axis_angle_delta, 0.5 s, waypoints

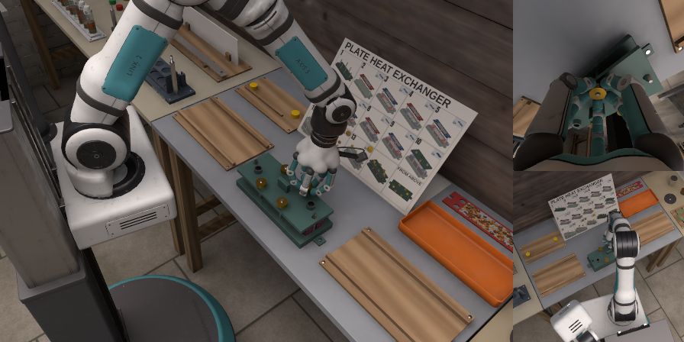R 494 -89 87, -12 5 -99, -99 -11 12, 24, tips 0 -20 146, 18 -6 147, 10 16 146, -13 16 147, -19 -7 148. Base. Camera 50 -701 886, 31 63 -71, 90 -43 2

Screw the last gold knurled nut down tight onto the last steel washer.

position: -0.1 0.1 0.4; rotation: 0.13 -0.05 0.99 56.3; gripper: 3.1; thumb: 0.0 -0.3 -0.1; index: 0.4 -0.1 -0.1; middle: 0.3 0.4 -0.1; ring: -0.2 0.4 0.0; little: -0.4 -0.1 0.0
base: 0.0 0.0 0.0
